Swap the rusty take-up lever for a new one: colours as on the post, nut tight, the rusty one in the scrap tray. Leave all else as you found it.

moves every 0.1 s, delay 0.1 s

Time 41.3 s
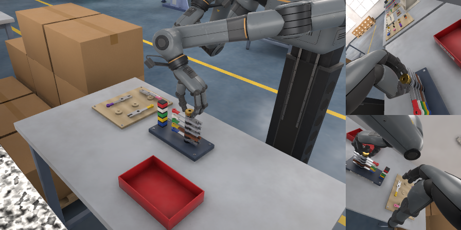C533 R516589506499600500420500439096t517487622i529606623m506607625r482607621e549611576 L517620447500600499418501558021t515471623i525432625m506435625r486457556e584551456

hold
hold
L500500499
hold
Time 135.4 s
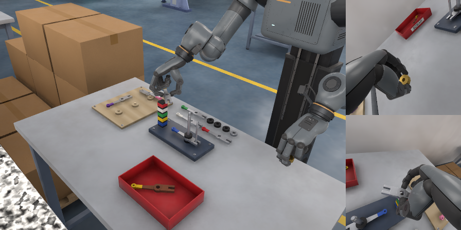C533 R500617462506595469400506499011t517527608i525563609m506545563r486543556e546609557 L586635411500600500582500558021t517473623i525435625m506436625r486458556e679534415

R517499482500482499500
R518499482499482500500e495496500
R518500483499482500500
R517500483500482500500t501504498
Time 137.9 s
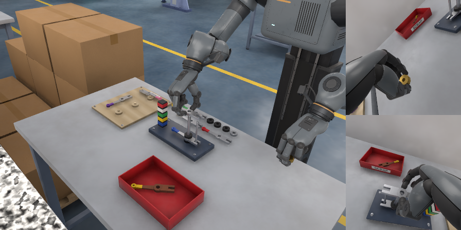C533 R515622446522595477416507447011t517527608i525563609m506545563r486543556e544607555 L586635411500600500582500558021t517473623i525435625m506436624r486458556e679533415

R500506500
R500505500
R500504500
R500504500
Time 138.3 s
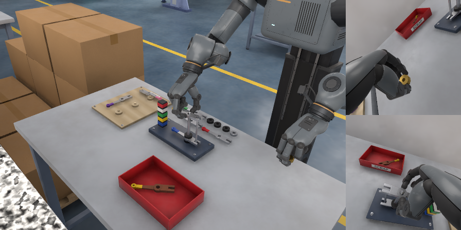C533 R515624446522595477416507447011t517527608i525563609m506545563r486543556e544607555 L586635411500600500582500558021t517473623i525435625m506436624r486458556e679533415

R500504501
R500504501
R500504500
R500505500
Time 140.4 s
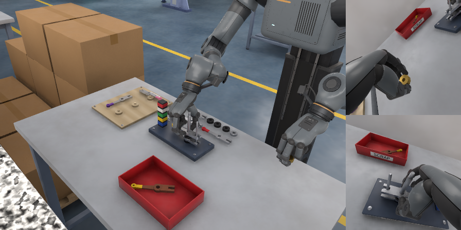C533 R515641446522595477416507446010t518527608i525563609m506545563r486543556e548610558 L586635411500600500582500558021t517473623i525435625m506436624r486458556e679533415

Rt500498500
R500495501t500498500i500502500
R500488501t500497500i500503500
R500479500t500495500i501507500m500500502r500499502
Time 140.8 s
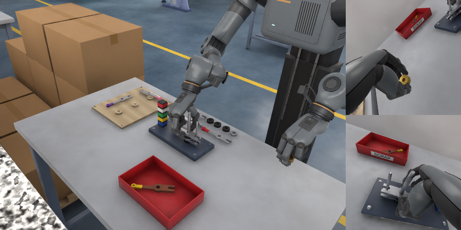C533 R515641446522595477417506445013t518526608i526565609m506545563r486543556e547610558 L586635411500600500582500558021t517473623i525435625m506436624r486458556e679533415

R500473500t500490502i501511500m500499505r500499505
R500470500t500493501m500498507r500499505
R500469500t499496500m500499507r500499506
R500468500m500500506r500499505
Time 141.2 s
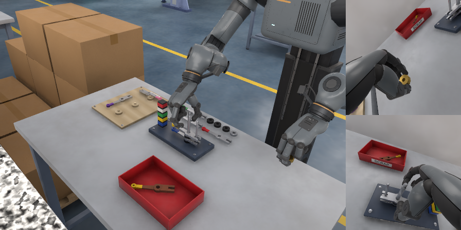C533 R515630447522595477416506445026t518517609i527575609m506544568r487541561e545608557 L586635411500600500582500558021t517473623i525435625m506436624r486458556e679533415

R502469502r500499504
R507473510
R513481520m500500501r500500501
R520494531r500500501e506509527
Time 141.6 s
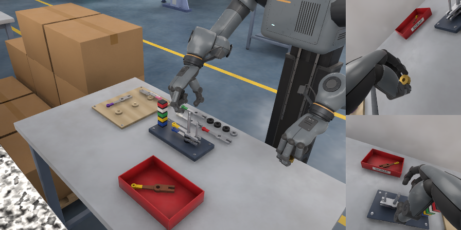C533 R516617448522595477417506445028t517516608i527577609m506544574r487540566e543606555 L586635410500600500582500558021t517473623i525435625m506436624r486458556e679533415

R524506538500499499500e511512537
R526512541
R527515540500499499500
R526520538500499500500
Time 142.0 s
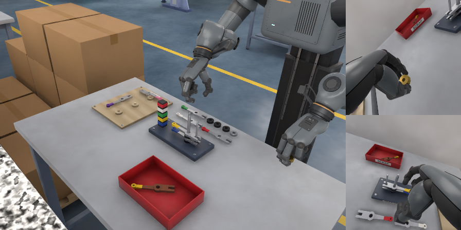C533 R527619465522595477417506445028t517516608i527577609m506543575r487540567e550612574 L586635411500600500582500558021t517473623i525435625m506436624r486458556e679533415

R523527534
R518535527
R513542519
R507542511
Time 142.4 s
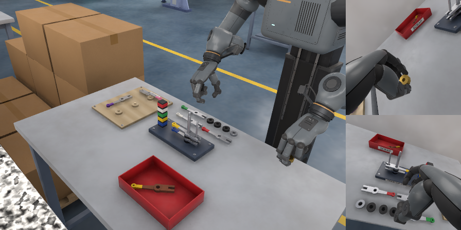C533 R536632479522595477417506444028t517516608i527577609m506543575r487540567e561614590 L586634411500600500582500558021t517473623i525435625m506436624r486458556e679533415

R503538504
R501529501
R501519500
R500509500
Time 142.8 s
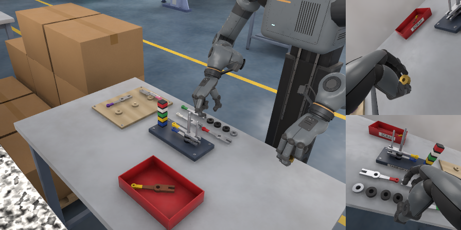C533 R537646481523595477417506444028t517516608i527577609m506543575r487540567e565615594 L586635411500600500582500558021t517473623i525435625m506436624r486458556e679533415

hold
hold
hold
R502505499t500506500i499495500e498499501
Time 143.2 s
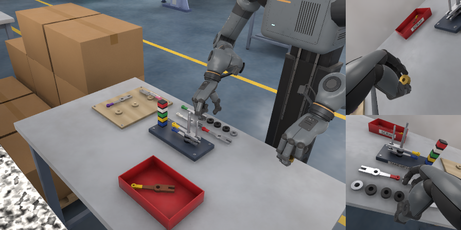C533 R537648481522595477417506444028t517516608i527577609m506543575r487540567e566615594 L586635411500600500582500558021t517473623i525435625m506436624r486458556e679533415

R503511499
R502513499i499495500
R501512500i499495500
R501507500i499495500
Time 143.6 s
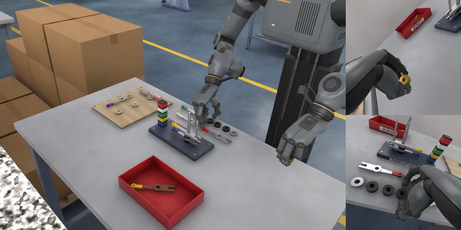C533 R538652480522595477417506444019t517522608i526571609m506543575r487540567e566615594 L586635411500600500582500558021t517473623i525435625m506436624r486458556e679533415

Rt500501500i499495500
R500502501500500499500t500502500i499495500
Rt500503500i499495500
Rt500504500i499495500
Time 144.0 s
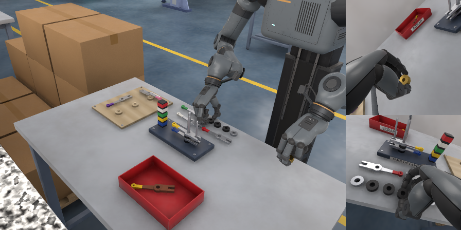C533 R538653480523594477418506444014t517524608i526564609m506543575r487540567e566615594 L586635411500600500582500558021t517473623i525435625m506436624r486458556e679533415

Rt500501499i500499499
Rt501504498i500496497m500500498r500500498 Lt502484496i500508498m499508497
Rt501508497i500493496m500500497r500500497
Rt501509497i499491496m500500497r500500497
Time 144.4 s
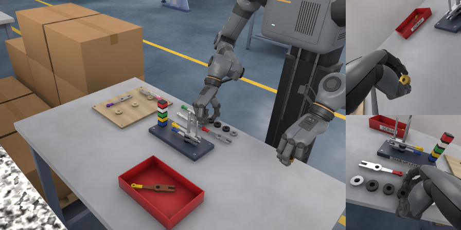C533 R538653480523594477417506444012t518526607i525563608m506543574r487540566e566615594 L586635411500600500582500558021t517473623i525435625m506436624r486458556e679533415

R500501500t501509498i499490496m500500497r500500497
R500500500m500500497r500500497
R500498500m500500497r500500497
R500492500i499489495m500500497r500500497
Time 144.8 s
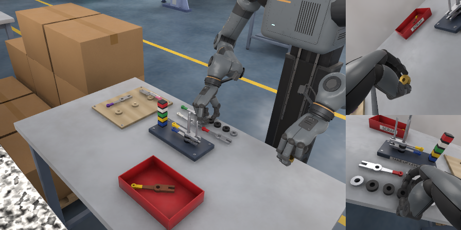C533 R538653480523594477417506444011t517527608i525564609m506544570r487540562e566615594 L586635411500600500582500558021t517473623i525435625m506436624r486458556e679533415

R499484500t501505498i499492497m500500497r500500497
R499472500t501502499i499495498m500500497
R500462500m500500497r500501498
R500455499m500501498
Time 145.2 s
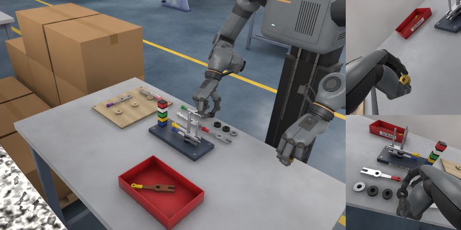C533 R538644480523594477417506444011t517527608i525563609m506544566r487540558e565615593 L586635411500600500582500558021t517473623i525435625m506436624r486458556e679533415

R498451497r500501499
R493451490e477497476
R487457481m500501499r500501499
R480469470
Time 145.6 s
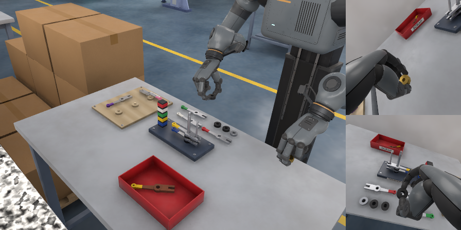C533 R536623477523594476417506444011t517526608i525564609m506545564r487541557e558614587 L586634411500600500582501558021t517473623i525435625m506436624r486458556e679533415

R476482461
R473492457r500501500
R473498457t501504498i499493497
R474500461t501505498
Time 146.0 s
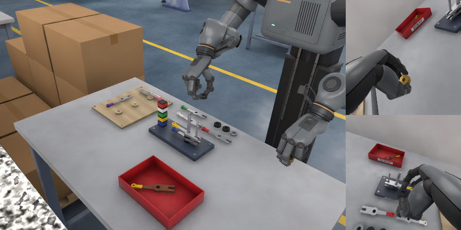C533 R526616461523595477418507444012t517527608i525564609m506545563r486543557e548611568 L586635411500600500582500558021t517473623i525435625m506436624r486458556e679533415

R477501466i499492496
R483501474t501507497i499491495
R489501483t502508497i499490495
R494501492t502507497i499491495
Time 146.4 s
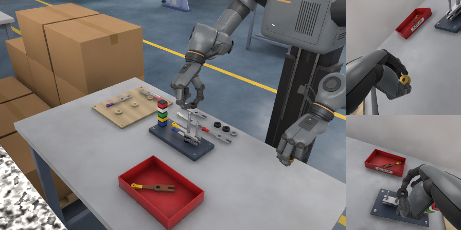C533 R517616447524594477418507444011t516527608i525563609m506545563r486543557e543606555 L586635411500600500582500558021t517473623i525435625m506436624r486458556e679533415

Rt502503498i500493497
Rt502502499i500494498
Rt501502499
hold
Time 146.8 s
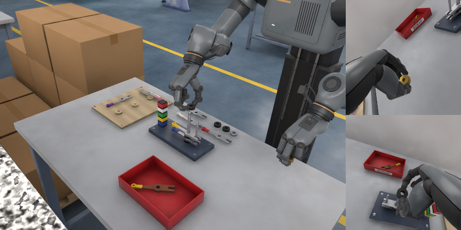C533 R516617446523594477417506444012t518527608i525564610m506545563r486543557e543605553 L586635411500600500582500558021t517473623i525435625m506436624r486458556e679533415

R498502500
R497504500
R498507501
R499510501
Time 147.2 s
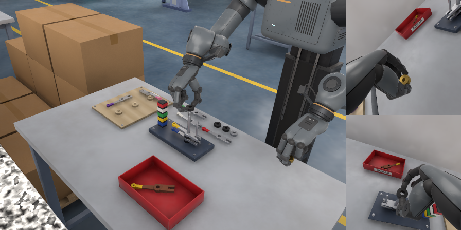C533 R515618446523594477417506444012t517527608i525564610m506545563r486543557e543606554 L586635411500600500582500558021t517473623i525435625m506436624r486458556e679533415

R500511500
R500512500
R500512500
R500513500
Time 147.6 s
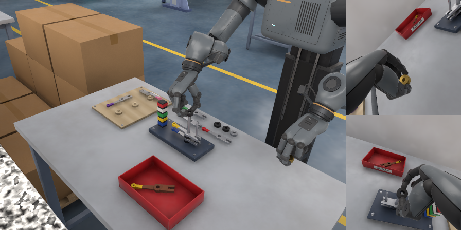C533 R515623446523594477417506444012t517527608i525564610m506545563r486543557e544607555 L586635411500600500582500558021t517473623i525435625m506436624r486458556e679533415

R501514500e500501504
R500518501
R500523501
R500526500
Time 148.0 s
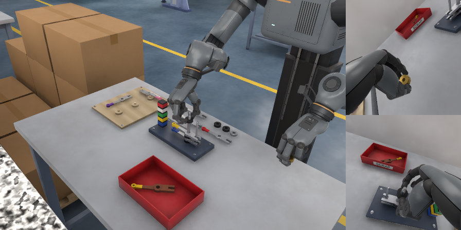C533 R515631446523594477417506444012t517527608i525564610m506545563r486543557e545608557 L586635411500600500582500558021t517473623i525435625m506436624r486458556e679533415

R500522500
R500515500
R501508501
hold
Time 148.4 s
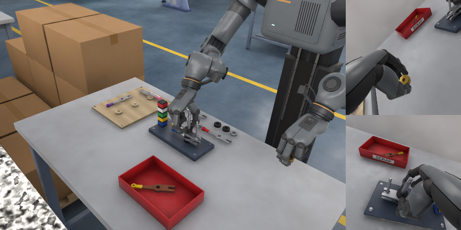C533 R515638446523594477417506444012t517527608i525564610m506545563r486543557e547609558 L586635411500600500582500558021t517473623i525435625m506436624r486458556e679533415

R500500500
hold
Ri500495498
R500501500500499500500t500501499i500498499 Lt501484496i500509498
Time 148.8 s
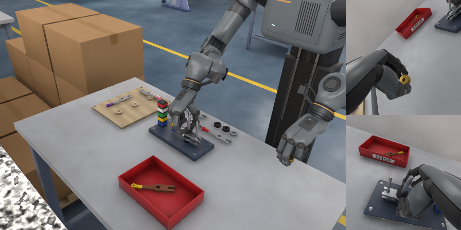C533 R515639446523594477417506444012t517527608i525564610m506545563r486543557e547609558 L586635411500600500582500558021t517473623i525435625m506436624r486458556e679533415

R500503500500498500500t500499500i500501500
Rt500498500i500501500
R500499501t500498500i500502500
R500492501t500497500i500502500
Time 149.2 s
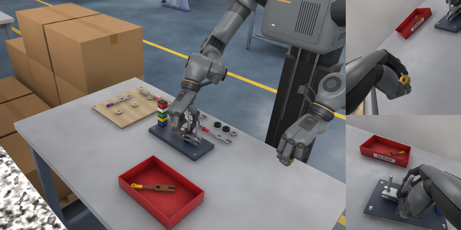C533 R515639446524594477418506443014t517525608i526565610m506545563r486543557e547609558 L586635411500600500582500558021t516473623i525435625m506436624r486458556e679533415

R500484500t500494500i500507500m500499502r500499501
R500473500t500490501i501511499m500499505r500499505
R500465500t500494500i501509499m500500506r500497507
R500461500i500504499m500500506r500498507
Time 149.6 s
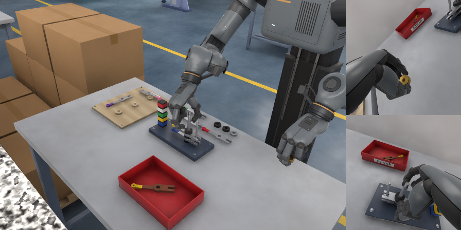C533 R515631446524594477418506443026t517517608i526574610m506544567r487542560e546608557 L586635411500600500582500558021t516473623i525435625m506436624r486458556e679533415

R500463502m500500506r500499505
R502470513m500499505
R505480527
R508494541r500500501e503507534
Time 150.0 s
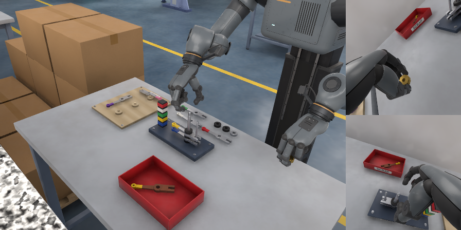C533 R516617450523594477418506443028t517516608i527576609m506544574r487540566e543606556 L586635410500600500582500558021t516473623i525435625m506436624r486458556e679533415

R510505549500499500500
R511511553
R511513552501499500500
R511516550501498500500
